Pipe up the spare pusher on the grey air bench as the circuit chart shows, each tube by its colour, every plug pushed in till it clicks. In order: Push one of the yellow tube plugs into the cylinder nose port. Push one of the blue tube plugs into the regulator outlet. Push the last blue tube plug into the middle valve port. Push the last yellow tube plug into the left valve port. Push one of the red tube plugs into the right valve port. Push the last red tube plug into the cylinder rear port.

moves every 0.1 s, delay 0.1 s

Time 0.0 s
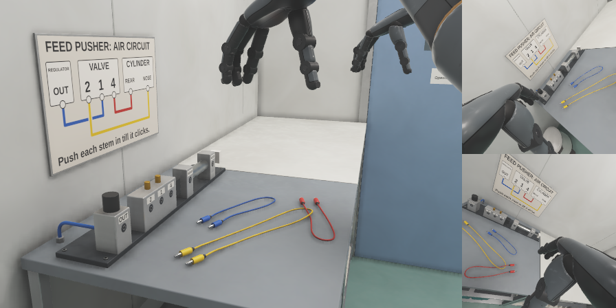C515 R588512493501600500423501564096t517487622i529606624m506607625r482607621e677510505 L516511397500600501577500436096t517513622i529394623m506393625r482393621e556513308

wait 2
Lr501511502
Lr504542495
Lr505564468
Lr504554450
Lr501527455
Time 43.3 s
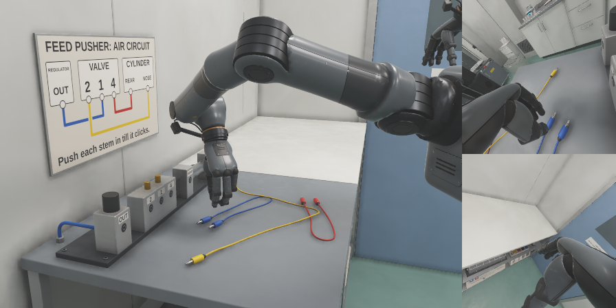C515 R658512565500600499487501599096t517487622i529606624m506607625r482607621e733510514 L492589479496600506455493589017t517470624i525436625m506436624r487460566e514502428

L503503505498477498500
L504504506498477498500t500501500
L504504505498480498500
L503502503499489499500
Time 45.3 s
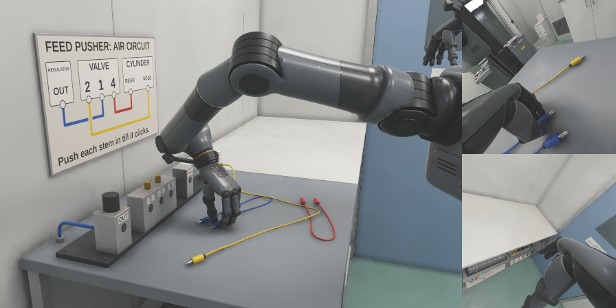C515 R658512565500600499487501599096t517487622i529606624m506607625r482607621e733510514 L494602478499600499423500564011t517467623i525438625m506440624r487460567e511508434

Lt500501500i499507499m500505500
Lt500496499i500504499m500502499
Lt501487496i499507497m500505497r500499498
Lt503477491i499509496m500507495r500500497
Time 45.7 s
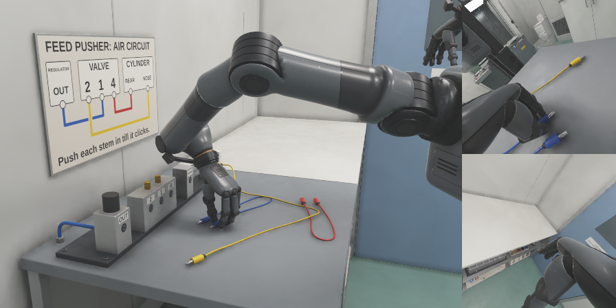C515 R658512565500600499487501599096t517487622i529606624m506607625r482607621e732510514 L494602478499600499423500564009t517467624i525441625m506443625r487460567e511508434

Lt503476490i499511495m500509495
Lt503477491i499512496m500510495r500500497
Lt503479492r500500497
Li499513496
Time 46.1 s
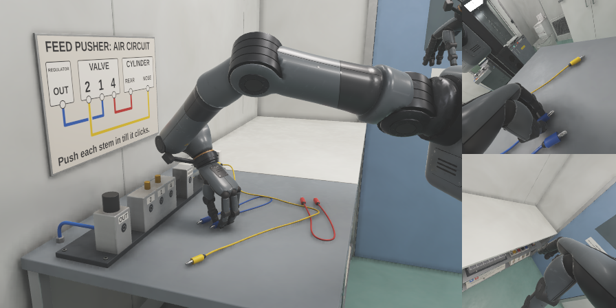C515 R658512565500600499487501599096t517487622i529606624m506607625r482607621e732510514 L494602478499600500423500564006t517464623i525440624m506443624r487460563e511508434

Lr500500497
L499503501
L499496501
L499487500501501500500r500499497
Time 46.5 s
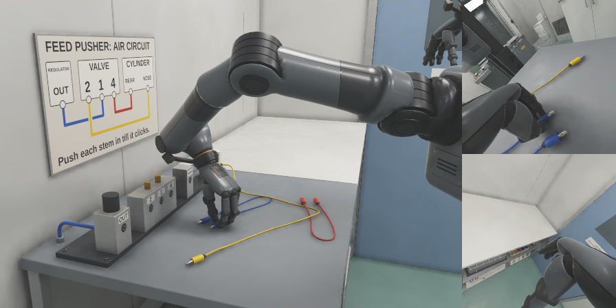C515 R658512565500600499487501599096t517487622i529606624m506607625r482607621e732510514 L494602478499600500423500564006t517464623i525440625m506443624r487460560e511508434

L499475498501506500500
L498467494500512500500
L494468484500519500500
L490474473499524500500r500499499
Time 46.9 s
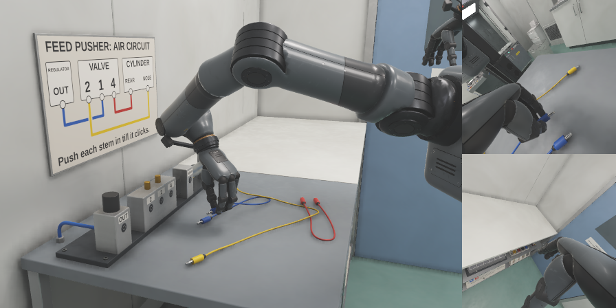C515 R658512565500600499487501599096t517487622i529606624m506607625r482607621e732510514 L493591476499600501432499573006t517464623i525441625m506443624r487459557e513504430

L487485466499526500500
L486495464499527499500e510489480
L486500464498527500500e510492480
L486501465499527500500e513489480
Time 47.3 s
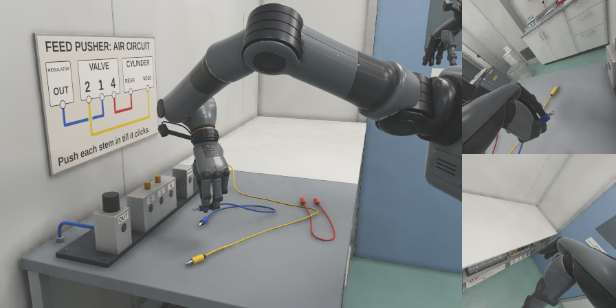C515 R658512565500600499487501599096t517487622i529606624m506607625r482607621e732509514 L487585461500600501466500594005t517464623i525441625m506443624r486458556e517497422

L487501464499527500500
L487500463499527500500
L486500462499525500500
L485501462499522501500
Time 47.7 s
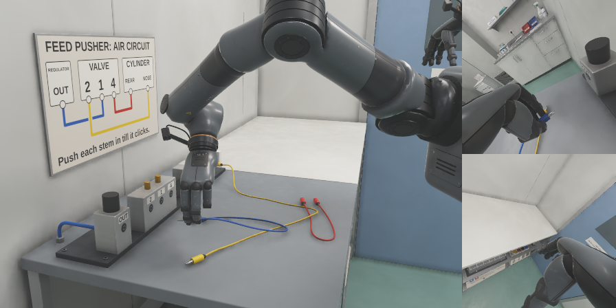C515 R658512565500600499487501599096t517487622i529606623m506607625r482607621e732510514 L481586445501600500507500600005t517464623i525441625m506443624r486458556e524491412

L487501467499518501500
L490500474499512500500
L495499486500506500500
L498499496
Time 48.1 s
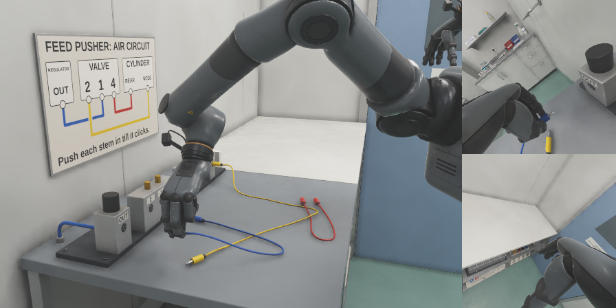C515 R658512565500600499487501599096t517487622i529606624m506607625r482607621e732510514 L475586432501600499530501595006t517464623i525441625m506443624r486458556e531486406

Le500503497
L500500500
hold
hold
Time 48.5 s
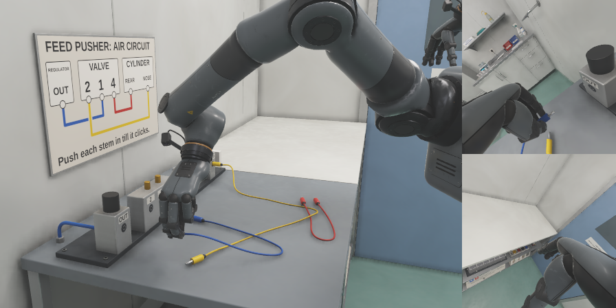C515 R658512565500600499487501599096t517487622i529606624m506607625r482607621e732510514 L475586432500600499531501595006t517464623i525441625m506443624r486458556e532487405

hold
L489503504
L478505509
L472505511
L469504511
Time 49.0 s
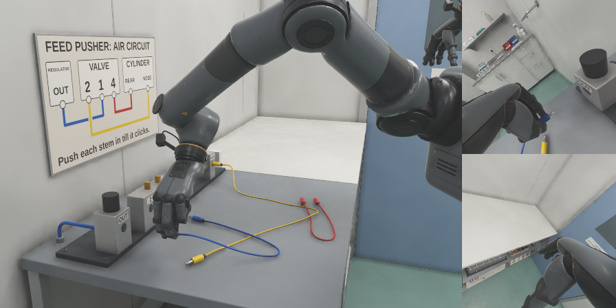C515 R658512565500600499487501599096t517487622i529606624m506607625r482607621e732510514 L471587434500600499530501595006t517464623i525441625m506443624r486458556e529488407

L472502510
L477501508
L482500506
L487500505
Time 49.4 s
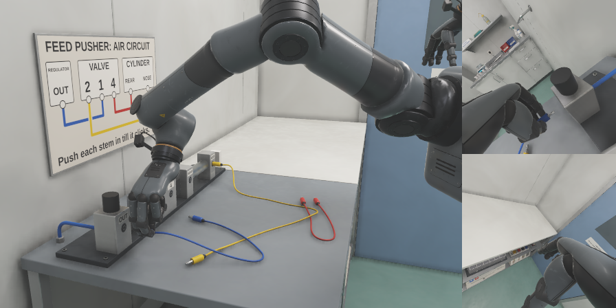C515 R658512565500600499487501599096t517487622i529606624m506607625r482607621e732510514 L458589438501600499530501595005t517464623i525441625m506443624r486458556e522493414

L490500504
L492500503
L492499502500500501500
L492499502
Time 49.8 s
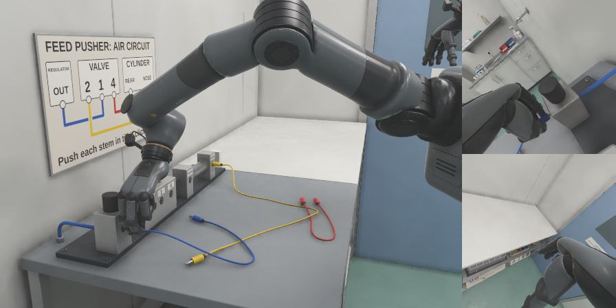C515 R658512565500600499487501599096t517487622i529606624m506607625r482607621e732510514 L453589440501600499530501595006t516464623i525441625m506443624r486458556e520495417

L490500504
L489500506
L489500506
L489500507t506478491r500499500
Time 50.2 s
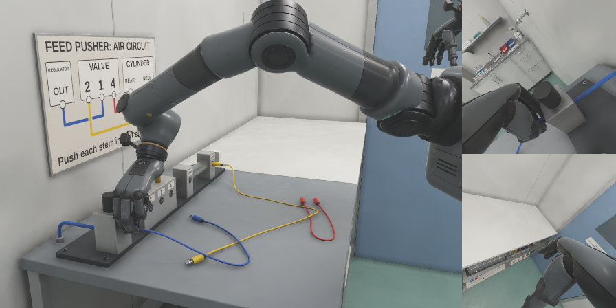C515 R658512565500600499487501599096t517487622i529606624m506607625r482607621e732510514 L451588441501600499530501595005t515464623i525441625m506442624r486458556e518496419

L492500507501501502500
L493500508502501503500t504478491
L493500507503501506500
R498501502 L494499505503501508500
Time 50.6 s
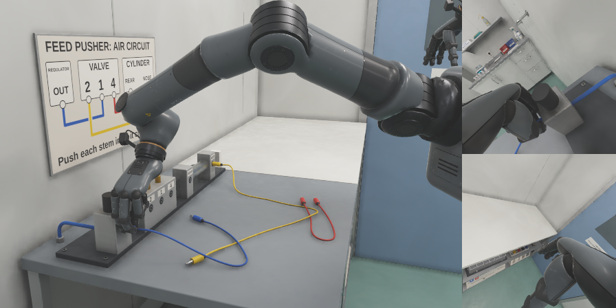C515 R659512564500600499487500599096t517487622i529606624m506607625r482607621e732510514 L450588441499600499529501596005t515464623i525441625m506442624r486457556e518497419

R498501502 L496499503502501506500
L499500502
L502500501501501499500
R498500501 L503500499500501497500
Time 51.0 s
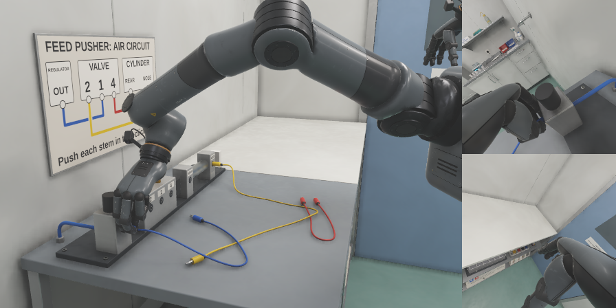C515 R659512565500600499487501599096t517487622i529606623m506607625r482607621e733510514 L450588441492600501530501595005t515464623i525441625m506442624r486457556e520495417

L504500500
L504500500500500499500
R501500500
R500500500 L503500499
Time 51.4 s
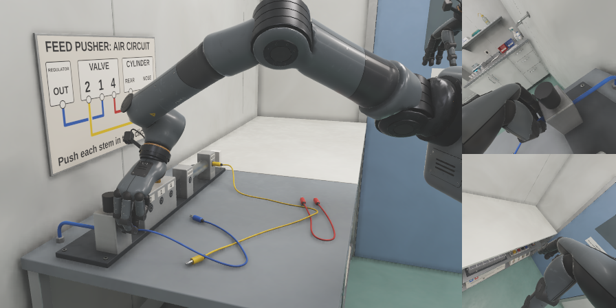C515 R658512565500600499487501599096t517487622i529606624m506607625r482607621e733510514 L450588441494600501531501595005t516463623i525440625m506442624r486457556e520494417

Lt501484495i499510497m500508497
Lt500495498i500503499m500503499
Lt500501500i500499500m500499500
Li500498500m500499500
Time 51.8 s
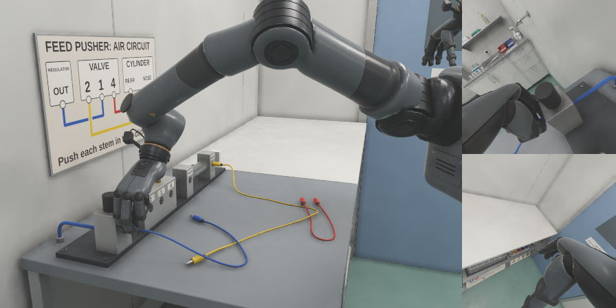C515 R658512565500600499487501599096t517487622i529606623m506607625r482607621e732510514 L450588441494600501531500595006t516464623i525440625m506442625r486457556e520494417

Lt500501500i500498500m500498500
L502500500t500502500i500497500m500497500
R501500500 L501500501t500505500i500495500m500494500r500501502
Lt500506500i500496500r500501505
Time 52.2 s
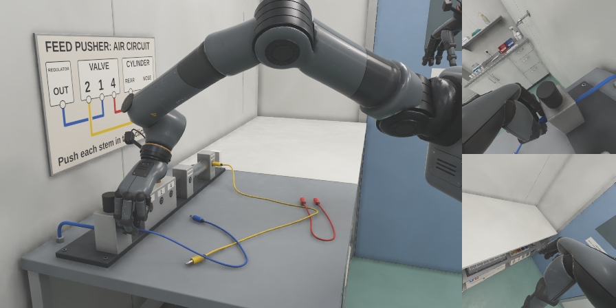C515 R658512565500600499487501599096t517487622i529606624m506607625r482607621e732510514 L451588441495600501531500595010t516466623i525438625m506440624r486457556e520494417

Lt500504500r500501505
Lr500501505
L501498500r500501505
L505488500r500501504e504498492
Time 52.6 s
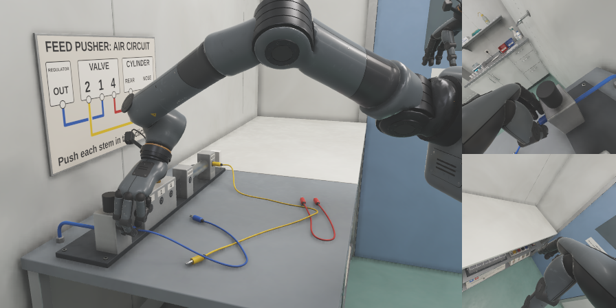C515 R658512565500600499487501599096t517487622i529606624m506607625r482607621e732510514 L451589441495600501530500595020t516471623i525434625m506435625r487458562e520494417

L511477502r500501504
L521472512500503499500r500501502
L531473524500507498500
R501500500 L535484537500512498500
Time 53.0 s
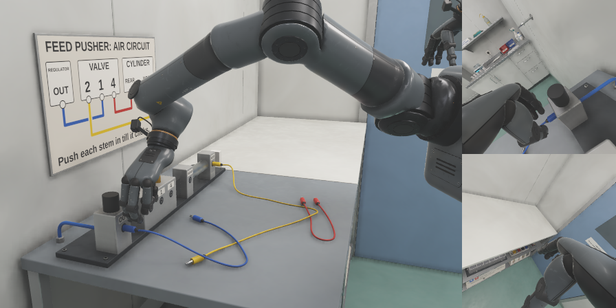C515 R658512565500600499487501599096t517487622i529606624m506607625r482607621e732510514 L456580443495600502532500595020t516471623i525434625m506435625r487460566e524491412

L535496547500514498500
L533507551499515497500e490508510
L530514551499516497500
L527520548500514497500
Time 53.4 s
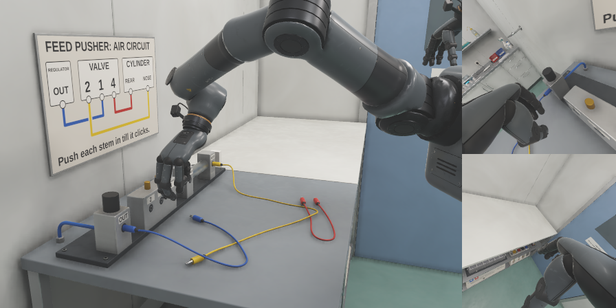C515 R658512565500600499487501599096t517487622i529606624m506607625r482607621e733510514 L472577462498600501551500586020t516471623i525434625m506435625r487460567e524491413

L525525541500511497500
L520525531500507499500
L514523522
L507513511
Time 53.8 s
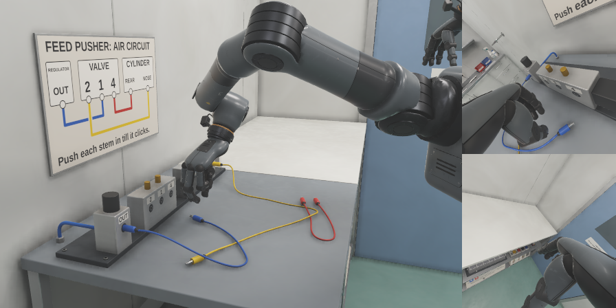C515 R658512565500600499487501599096t517487622i529606624m506607625r482607621e732510514 L483587479502600501564499576020t516471623i525434625m506435625r487460567e517497423

L502504503
hold
hold
hold
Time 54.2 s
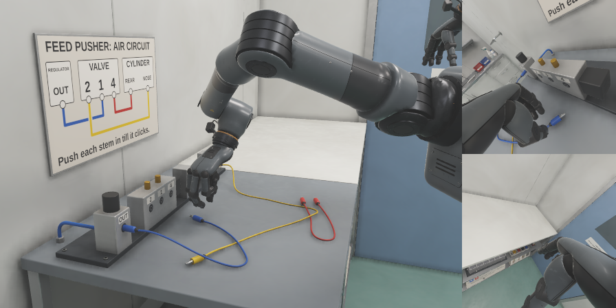C515 R658512565500600499487501599096t517487622i529606624m506607625r482607621e732510514 L484591482501600501565498576020t516471623i525434625m506435625r487460567e515499426

hold
L496510501
L492520502
L492523502
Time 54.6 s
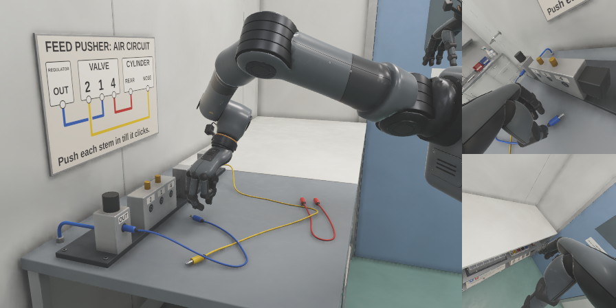C515 R658512565500600499487501599096t517487622i529606624m506607625r482607621e732510514 L483593483502600501565498576020t516471623i525434625m506435625r487460567e515500427

L495521501500501500500
L498517501
L499513500
L500507500
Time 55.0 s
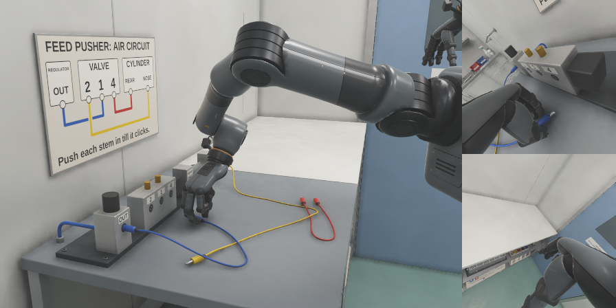C515 R658512565500600499487501599096t517487622i529606624m506607625r482607621e732510514 L481602483502600501565498576020t516471623i525434625m506435625r487460567e513503431

Lt501499501i500503500m500503500
Lt501497501i500505500m500505500
Lt500496500m500505500
Lt500495500i499506500m500505500
